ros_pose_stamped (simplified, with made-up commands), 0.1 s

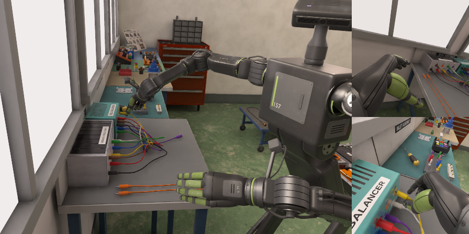R 483 -647 82, 43 -15 -89, -31 -95 0, 7, tips 15 31 125, 16 62 126, 7 44 73, -10 40 66, -21 39 60. L 526 161 191, -2 -85 -53, -96 17 -23, 96, tips 15 12 123, 21 -106 124, 4 -106 125, -13 -107 122, -28 -104 102. Base. Camera 872 685 602, -42 -83 -36, -90 42 6
right_pose: {position: {x: 0.4833, y: -0.6466, z: 0.0816}, orientation: {x: 0.960, y: -0.154, z: 0.230, w: 0.039}}
right_gripper: {position: 0.0074}
right_thumb: {thumb_x: 0.0152, thumb_y: 0.0307, thumb_z: 0.1246}
right_index: {index_x: 0.0156, index_y: 0.0624, index_z: 0.1256}
right_middle: {middle_x: 0.0066, middle_y: 0.0436, middle_z: 0.0734}
right_ring: {ring_x: -0.0100, ring_y: 0.0401, ring_z: 0.0662}
right_little: {little_x: -0.0214, little_y: 0.0391, little_z: 0.0596}
left_pose: {position: {x: 0.5260, y: 0.1608, z: 0.1911}, orientation: {x: 0.519, y: -0.704, z: 0.384, w: 0.295}}
left_gripper: {position: 0.0960}
left_thumb: {thumb_x: 0.0150, thumb_y: 0.0120, thumb_z: 0.1231}
left_index: {index_x: 0.0211, index_y: -0.1057, index_z: 0.1242}
left_middle: {middle_x: 0.0040, middle_y: -0.1062, middle_z: 0.1253}
left_ring: {ring_x: -0.0126, ring_y: -0.1069, ring_z: 0.1215}
left_little: {little_x: -0.0282, little_y: -0.1044, little_z: 0.1022}
base: {forward: 0.0000, left: 0.0000, turn_left: 0.000}

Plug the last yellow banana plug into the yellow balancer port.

right_pose: {position: {x: 0.4824, y: -0.6468, z: 0.0807}, orientation: {x: 0.958, y: -0.162, z: 0.232, w: 0.042}}
right_gripper: {position: 0.0066}
right_thumb: {thumb_x: 0.0151, thumb_y: 0.0315, thumb_z: 0.1245}
right_index: {index_x: 0.0152, index_y: 0.0630, index_z: 0.1258}
right_middle: {middle_x: 0.0066, middle_y: 0.0437, middle_z: 0.0737}
right_ring: {ring_x: -0.0100, ring_y: 0.0401, ring_z: 0.0663}
right_little: {little_x: -0.0211, little_y: 0.0392, little_z: 0.0595}
left_pose: {position: {x: 0.5260, y: 0.1607, z: 0.1911}, orientation: {x: 0.519, y: -0.705, z: 0.383, w: 0.295}}
base: {forward: 0.0000, left: -0.0001, turn_left: 0.000}
